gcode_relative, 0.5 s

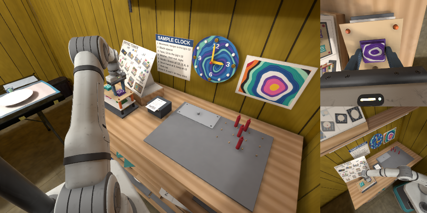R 389 601 143, 0 0 -100, -97 -23 0, 55. Camera 114 -206 660, 46 63 -63, 79 -61 -4

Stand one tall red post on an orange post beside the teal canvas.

G91 G1 X2.0 Y-3.2 Z17.4 A0.2 B0.1 C-0.2 S56.5
